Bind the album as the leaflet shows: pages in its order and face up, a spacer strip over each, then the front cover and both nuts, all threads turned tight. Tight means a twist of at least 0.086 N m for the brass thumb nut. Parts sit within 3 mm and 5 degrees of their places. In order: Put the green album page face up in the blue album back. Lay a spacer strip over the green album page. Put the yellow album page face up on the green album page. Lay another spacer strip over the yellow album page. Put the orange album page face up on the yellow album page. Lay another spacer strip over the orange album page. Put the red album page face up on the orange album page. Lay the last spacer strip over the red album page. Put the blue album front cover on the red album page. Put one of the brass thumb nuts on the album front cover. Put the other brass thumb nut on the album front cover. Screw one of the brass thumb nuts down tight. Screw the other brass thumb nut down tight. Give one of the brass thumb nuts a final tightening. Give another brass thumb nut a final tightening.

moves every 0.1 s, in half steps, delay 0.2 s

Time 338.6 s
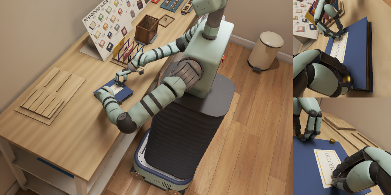C549 R501815541489591461401485494002t513532604i520546606m505547605e592776599 L488815507500600500497500400009t513471605i520449606m505450605e512742424

L500498503498578499500t501479492i498512496m500507497
L500498503500580500500t501477491i498514495m500507497
Rm500508505 L502498501500554500500t500476490m500507497
L503498500500522500500i498515494m500505497
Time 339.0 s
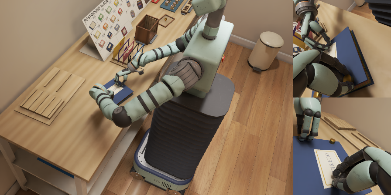C549 R501815541489591461401485494002t512532604i520546606m505547605e592776599 L488815508500600500447500415008t515471605i520448606m505452604e506740433

Lt498476489
Lt497476490
L502498501500500500500
Rt501500500
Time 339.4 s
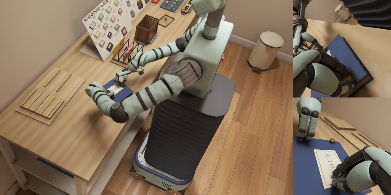C549 R501815541489591461401485494002t512532604i520546606m505547605e592776599 L488815508500600501440501420008t516471605i520448606m505453604e505740435

hold
hold
L502498501500500500500
Rt499500500
